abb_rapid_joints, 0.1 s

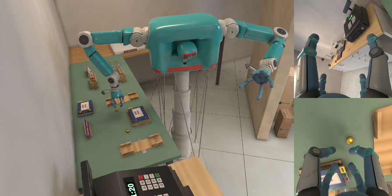R joints -5 98 -69 131 27 -36 -67, 87 -465 72, 0 -1 -100, -72 70 -1, 44, tips 0 -31 122, 27 0 122, 0 27 122, -27 0 122. L joints -6 77 -17 127 39 3 95, 428 291 355, 76 -64 -11, -63 -69 -36, 126, tips 0 73 123, 73 0 123, 0 -73 123, -73 0 123. Torso joints 649. Base. Camera 1312 -233 964, -82 -2 -57, 4 100 -8
T_ROB_R: MoveAbsJ [-5.3,98.5,-69.1,131.4,27.1,-36.3,-66.7], vmax, fine, tool0;
T_ROB_R: g_MoveTo 43.9;
T_ROB_R: Set_thumb [0.0,-30.6,122.4];
T_ROB_R: Set_index [26.8,0.0,121.9];
T_ROB_R: Set_middle [0.0,26.8,121.8];
T_ROB_R: Set_ring [-26.6,0.0,121.8];
T_ROB_L: MoveAbsJ [-5.7,77.0,-16.8,127.3,39.2,3.2,95.5], vmax, fine, tool0;
T_ROB_L: g_MoveTo 126.1;
T_ROB_L: Set_thumb [0.0,72.7,123.1];
T_ROB_L: Set_index [72.8,0.0,123.1];
T_ROB_L: Set_middle [0.0,-72.8,123.1];
T_ROB_L: Set_ring [-72.8,0.0,123.1];
Set_torso [648.6];
Set_base [0.0,0.0,0.0];

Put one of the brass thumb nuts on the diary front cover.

T_ROB_R: MoveAbsJ [-3.3,99.7,-73.7,129.7,23.9,-32.9,-90.1], vmax, fine, tool0;
T_ROB_R: g_MoveTo 50.2;
T_ROB_R: Set_thumb [0.0,-31.9,123.3];
T_ROB_R: Set_index [31.5,0.0,123.4];
T_ROB_R: Set_middle [0.0,32.1,123.4];
T_ROB_R: Set_ring [-32.1,0.0,123.3];
Set_base [0.1,0.0,0.0];
